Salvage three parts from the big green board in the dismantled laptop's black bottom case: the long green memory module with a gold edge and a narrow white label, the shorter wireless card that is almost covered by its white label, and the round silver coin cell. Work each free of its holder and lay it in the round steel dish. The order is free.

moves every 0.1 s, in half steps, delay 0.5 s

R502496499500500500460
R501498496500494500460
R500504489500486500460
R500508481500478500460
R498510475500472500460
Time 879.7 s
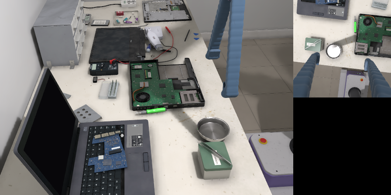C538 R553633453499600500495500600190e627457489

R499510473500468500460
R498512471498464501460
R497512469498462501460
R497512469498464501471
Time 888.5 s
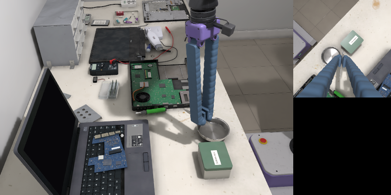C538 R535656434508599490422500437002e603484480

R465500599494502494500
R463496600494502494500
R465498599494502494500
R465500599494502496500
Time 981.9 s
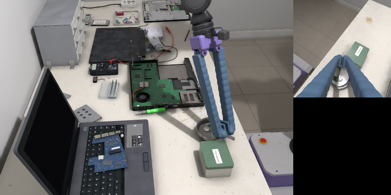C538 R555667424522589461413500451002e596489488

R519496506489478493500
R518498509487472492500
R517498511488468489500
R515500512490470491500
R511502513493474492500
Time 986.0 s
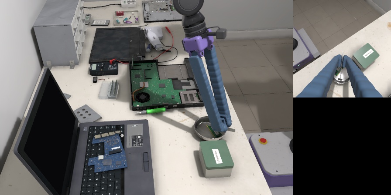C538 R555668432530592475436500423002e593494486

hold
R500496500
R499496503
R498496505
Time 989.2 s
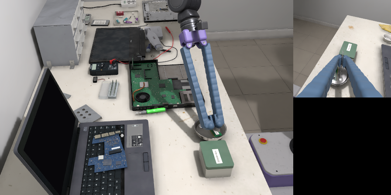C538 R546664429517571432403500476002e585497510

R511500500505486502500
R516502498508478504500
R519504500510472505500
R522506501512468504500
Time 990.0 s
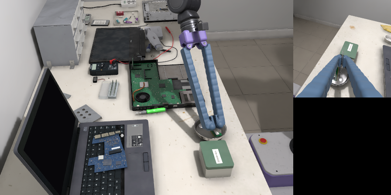C538 R549665428523574437406499465002e585498505

R521510505510470509500
R518506504507476508500
R512504504506482504500
R508504504503490503500
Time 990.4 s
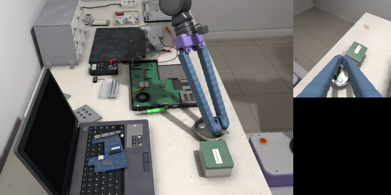C538 R553667429534580451418500443002e586501497

R503504501
R503500501500500500500
hold
hold
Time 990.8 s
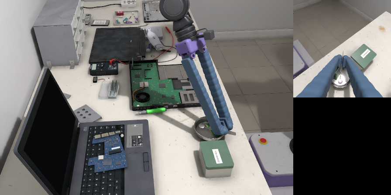C538 R557669430538585464431499427002e587501490

hold
hold
R499496503
R495496504
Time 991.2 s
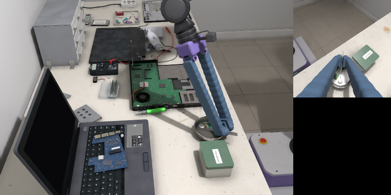C538 R557671430538586466434500425002e587502489

R496496506
R498496505
R497496503
R497496503
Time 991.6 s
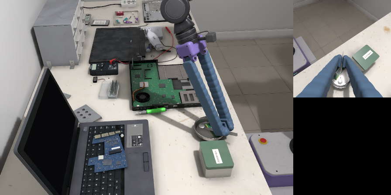C538 R557671430538586466434500425002e587502489

R499496503
R499492503
R499490503
R499490503
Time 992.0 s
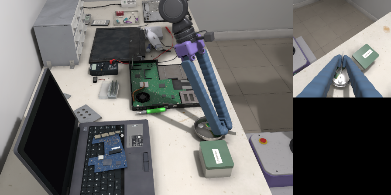C538 R556670431539586466434500425002e587503490

R499490503
R499490503
R499488503
R497490503
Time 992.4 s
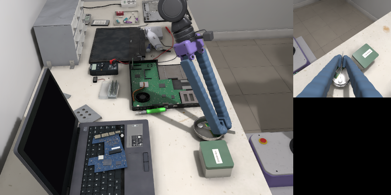C538 R555670431539586466434500425002e587502490

R497490503
R497492503
R498492505
R496492506
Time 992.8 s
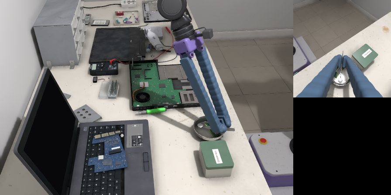C538 R555668432539586466434500425002e587501491

R496494506
R496496506
R496498506
R494500506
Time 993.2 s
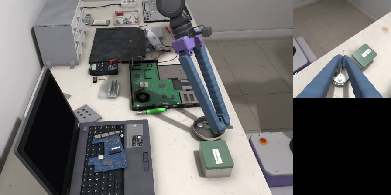C538 R554667432539586466434500425002e587501492

R494500506
R494500506
R496500506
R496500506
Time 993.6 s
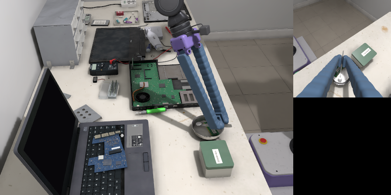C538 R553667434539586466434500425002e587501492

R496500506
R497500503
R501502502
R501504502
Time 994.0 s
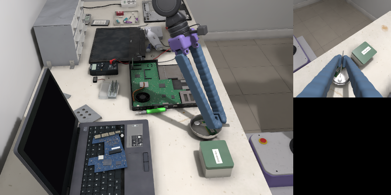C538 R552667435539586466434500425002e586503493

hold
hold
hold
hold
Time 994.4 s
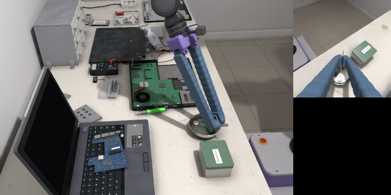C538 R551668435538586466433500425002e585503493

R502494499
R501494502
R499496504
R498496505
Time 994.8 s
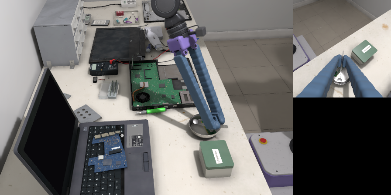C538 R551669435538586466434500425002e585504493

R497496503
R499496503
hold
hold
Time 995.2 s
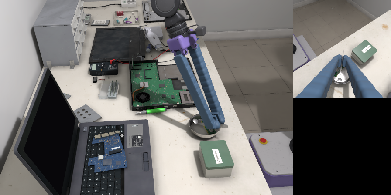C538 R551668436538586466434500425002e585503494

hold
R499498503
R498498505
R496498508
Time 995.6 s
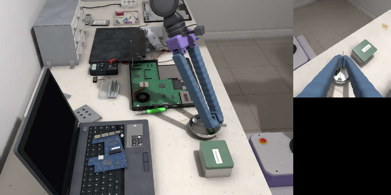C538 R550668436539586466434500425002e585504494

R498496505
R498496505
R497496503
R497496503
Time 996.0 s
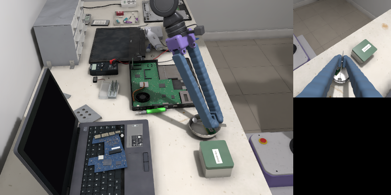C538 R549669437539586466434500425002e585504494

R497496503
hold
hold
hold
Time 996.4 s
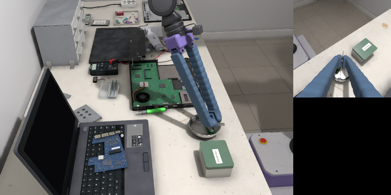C538 R548669438538586466434500425002e584504495

R502498499
R506496498
R509494495
R509490495
R508486497
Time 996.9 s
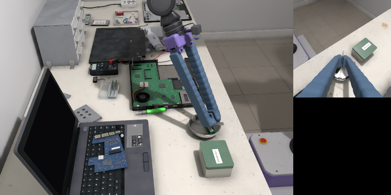C538 R548668438539586466434500425002e584505495

R506480498
R503474501
R499474504
R494480508
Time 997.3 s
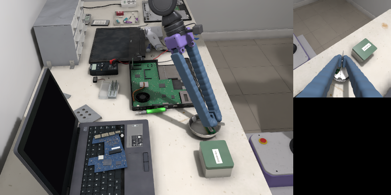C538 R549668438538586466434500425002e585503495

R491486510
R491492510
R491498510
hold
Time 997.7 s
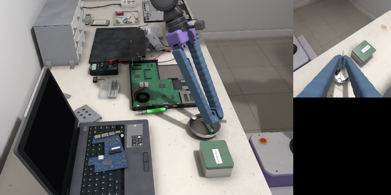C538 R549664438538586466433500425002e586500495

hold
hold
R507502491501502502500
R515508482501506504500
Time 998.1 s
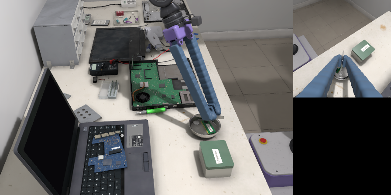C538 R547662440539586466434500425002e585501497

R520514474504508505500
R524518472504510505500
R521522476506506504500
R515520484506502506500
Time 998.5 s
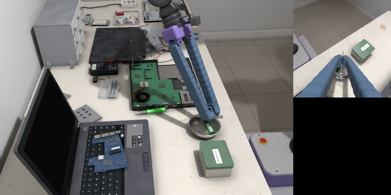C538 R547663439538586466433500426002e586501496

R507512491505500507500
R504506499504500505500
R499502503506500504500
R499504503506500506500
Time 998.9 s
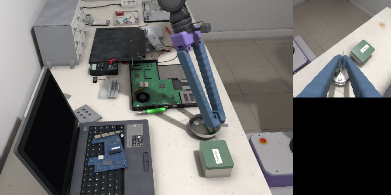C538 R552668434533588466429500430002e589498492

R499502503506500506500
R499500504504500505500
R499500503503500503500
hold
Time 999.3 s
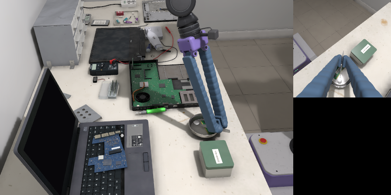C538 R552670433530590469429500430002e591496489

hold
R501494502501500502500
R501494502503500503500
R500492500506500504500
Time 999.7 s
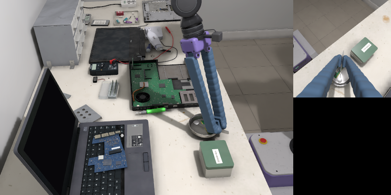C538 R552671433527592472429500430002e592495487

R500494500506500504500
R501494502504500505500
R501494504504500505500
R499492504
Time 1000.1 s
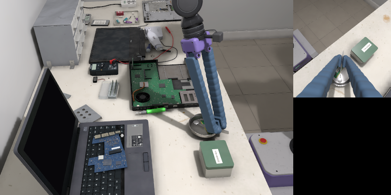C538 R552671433526593473429500430002e593494487

R497492503503500503500
R497492503
R498492505503500501500
R498492505
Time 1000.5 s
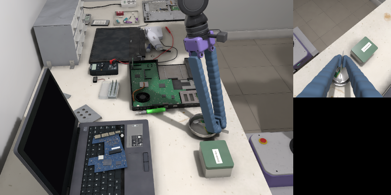C538 R552670434523594476429500430002e595491485

R498494505
R498496505
hold
R501498502
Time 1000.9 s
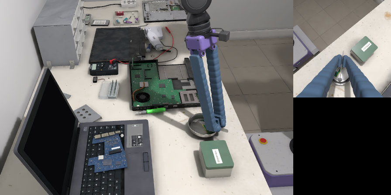C538 R551669434522595478429500430002e597490485

hold
hold
hold
R500496500
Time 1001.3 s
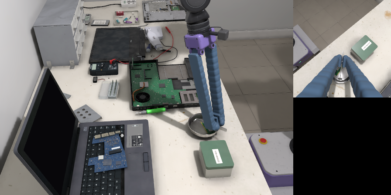C538 R550669435522595478429500430002e596490485

R499496503
R498498505
R496498506
R494498506
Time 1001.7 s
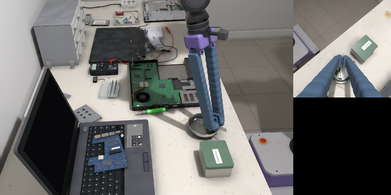C538 R550669435521595478429500430002e596490485

R494500506
R496500506
R498500505
R499500504
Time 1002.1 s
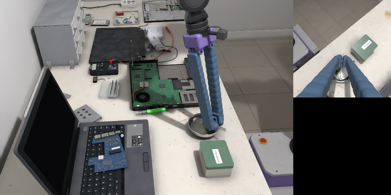C538 R549669436522595478429500430002e596490486

R499500503
hold
hold
hold
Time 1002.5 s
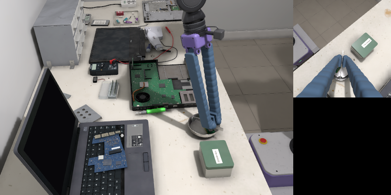C538 R548670437522595478429500430002e595491487

R502490493491508493500
R500484487482518485500
R495486487476522481500
R494488489474522482500
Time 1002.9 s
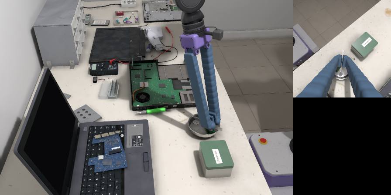C538 R547670438522595478429500430002e595492487

R491490493475522483500
R489490500476520485500
R490492501479516488500
R494496502485512493500
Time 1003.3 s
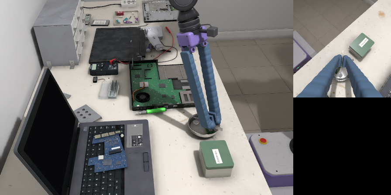C538 R547668436527591467422500438002e590495493

R501498497492506496500
R506500494497502499500
R508500493
R510500492
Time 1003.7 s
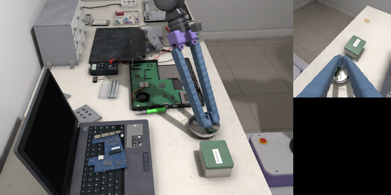C538 R545667435531580449414500449002e583502504

R507498491
R504498488
R505498485
R505498485
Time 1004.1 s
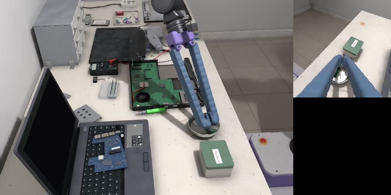C538 R545667434531578445412500452002e582503505

R506496487
R504496488
R504498492
R503496497
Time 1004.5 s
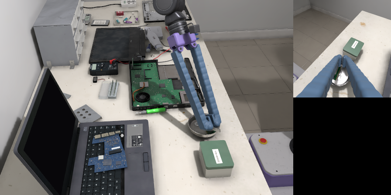C538 R546668432531578445413500451002e583503503

R502492499
R502486499
R508478493503496503500
R512474487506492504500
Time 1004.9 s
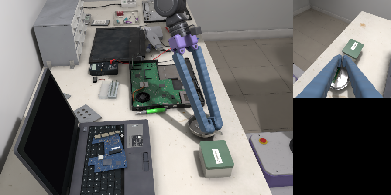C538 R547668429531578445413500451002e583503502

R511480488
hold
hold
hold
